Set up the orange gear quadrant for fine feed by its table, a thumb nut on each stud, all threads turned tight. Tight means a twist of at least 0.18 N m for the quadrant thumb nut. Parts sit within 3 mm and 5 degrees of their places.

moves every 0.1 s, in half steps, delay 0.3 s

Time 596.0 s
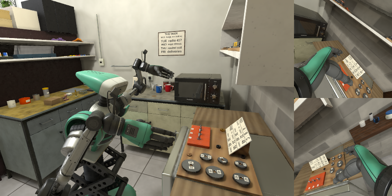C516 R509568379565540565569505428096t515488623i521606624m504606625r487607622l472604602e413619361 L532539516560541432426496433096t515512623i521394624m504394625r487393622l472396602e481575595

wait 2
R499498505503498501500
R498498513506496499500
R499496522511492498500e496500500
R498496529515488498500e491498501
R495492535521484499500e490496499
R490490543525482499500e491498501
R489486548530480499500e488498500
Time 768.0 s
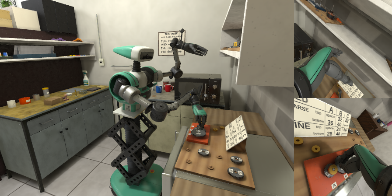C516 R588622496500600500528500404003t515537624i525555626m506554625r490541561l479540555e515585467 L600503559545542421414496449096t515512623i521394624m504394625r487393622l472396602e569550633

Rt500499500i499501499m500504499r500500502l500500502
Rm500499500r500500502
Rm500496500r500500502
Rl501500501
Rm500499500
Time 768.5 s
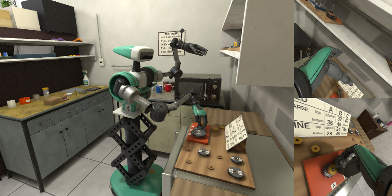C516 R588622496500600500528500404034t515523624i524570626m506574625r490540564l478539558e514585467 L600503559545542421414496449096t515512623i521394624m504394625r487393622l472396602e569550633

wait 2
R500488500e505480492
R501470502e512458486
R500466504500486500500e507456480
R502478511500466500500e494472474
R503488512500448500500
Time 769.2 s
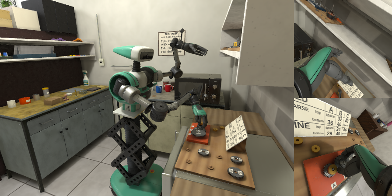C516 R588621496500600500528500404032t515523624i524570626m506570625r490540566l479539560e515583467 L600503559545542421414496449096t515512623i521394624m504394625r487393622l472396602e569550633

R502496511501438502500
R502496511501432502500
R503498510500432500500
R503498510502432499500e466488458
R501500509503432501500
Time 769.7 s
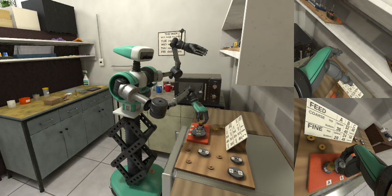C516 R588616498500600499558500419032t515523624i524570626m506570625r490540566l479539560e513576459 L600503559545541421414496449096t515512623i521394624m504394625r487393622l472396602e569550633

R501498509503432501500
R502498508502434499500
R502498508502434499500
R502498508500432500500
R502498508500432500500e484488484
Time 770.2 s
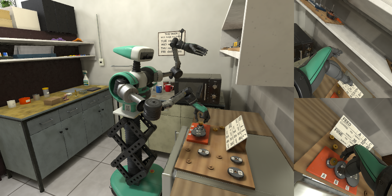C516 R589616501500600500595500468032t515523624i524570626m506570625r490540566l479539560e504574449 L600503559545542421414496449096t515512623i521394624m504394625r487393622l472396602e569550633

R503498510503432501500e489488490
R503498510503432501500e498492497
R503498512502432499500
R503498512500442500500
R503496510500458500500
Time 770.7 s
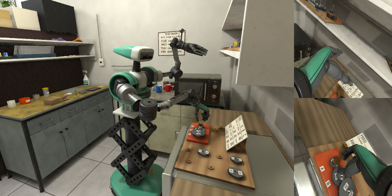C516 R590615503500600499598500522032t515523624i524570626m506570625r490540566l479539560e499572444 L600503559545542421414496449096t515512623i521394624m504394625r487393622l472396602e569550633

R501498506500474500500
hold
hold
hold
hold
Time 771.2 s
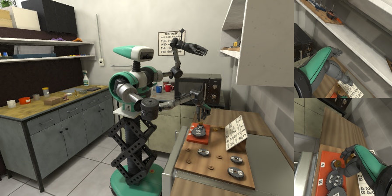C516 R591615506500600500575500566032t515523624i524570626m506570625r490540566l479539560e501572446 L600503559545542421414496449096t515512623i521394624m504394625r487393622l472396602e569550633

R500506500500484500500i500501500
R500512500500468500500
R500516500500464500500
R500518500500470500500
R500522500500482500500
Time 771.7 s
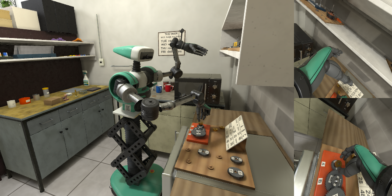C516 R590616506500600500569500572032t515523624i524570626m506570625r490540566l479539560e502573446 L600503559545542421414496449096t515512623i521394624m504394625r487393622l472396602e569550633

R499522498t500503500i500497500m500498500
R497514499t500505500i500494500m500496500
R500506500m500496500
Rt500504500i500494500m500496500
R500500500t500499500i500494500m500501500
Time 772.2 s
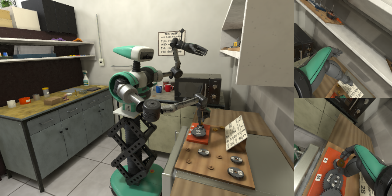C516 R590621506500600500555500584030t515525624i524569626m506569625r490540566l479539560e504576449 L600503559545542421414496449096t515512623i521394624m504394625r487393622l472396602e569550633

Rt501515496i499493498m500494498r500500499l500500499
Rt503531488i497486494m500487494r500500497l500500497
Rt504534486i497485494m500485494
Rt503529489i497486495m499488495r500500497l501500497
Rt503530488i497484494m499486494r500500497l501501498
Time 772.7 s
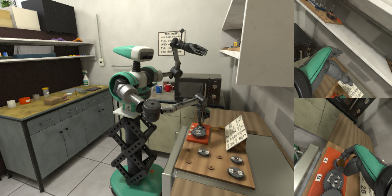C516 R591621506500600500555500583023t515527624i524564626m506566625r490540566l479539559e503576449 L600503559545541421414496449096t515512623i521394624m504394625r487393622l472396602e569550633

Rr500500497l501501498
Rt504533486i498482494m500485494r500500497l500500498
Rr500500497l500500498
Rt505535484i497482493m500484493l500500498
R498500492i496481493r500501497l500501498
